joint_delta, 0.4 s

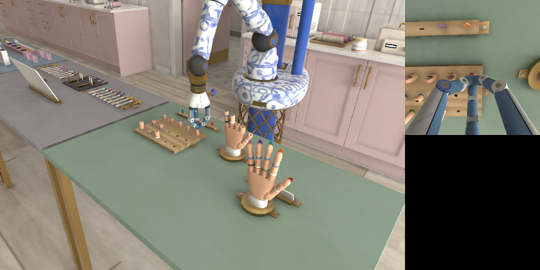R joints 32 38 6 120 -12 25 -53, 401 -173 59, -5 0 -100, 79 61 -4, 0, tips 0 -7 146, 6 3 146, -8 4 145. Torso joints 592. Base. Camera 1420 226 622, -82 -31 -49, -36 93 2

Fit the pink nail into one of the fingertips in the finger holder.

R499505499499499496501500t500512493i485493490m513490490 B500500500
